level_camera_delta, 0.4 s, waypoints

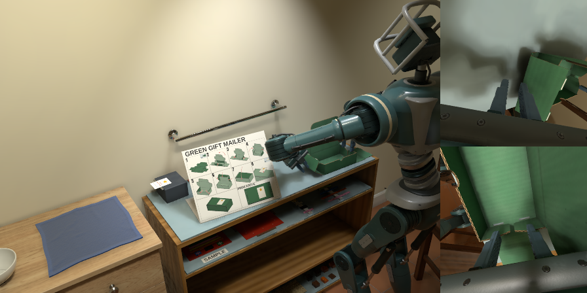R 570 931 1714, -1 100 2, -48 -3 88, 45. L 330 955 1580, 49 83 27, 73 -56 39, 19. Base. Camera 1765, -3 46 89, 100 7 0

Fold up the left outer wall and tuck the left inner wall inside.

R502513500498500499501 L539475522501500499501 B500500500
